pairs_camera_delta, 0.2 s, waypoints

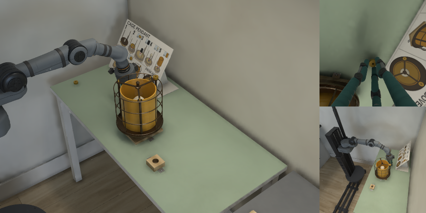R -138 -51 2118, 18 67 72, -26 -68 69, 24. Base. Camera 1333, -1 -78 -63

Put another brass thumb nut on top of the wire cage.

position x=-3 y=-34 z=-31 rotation rx=-0.2 ry=+0.3 rz=+0.3 grip=-10 | base forward=+0 left=+0 turn_left=+0.0
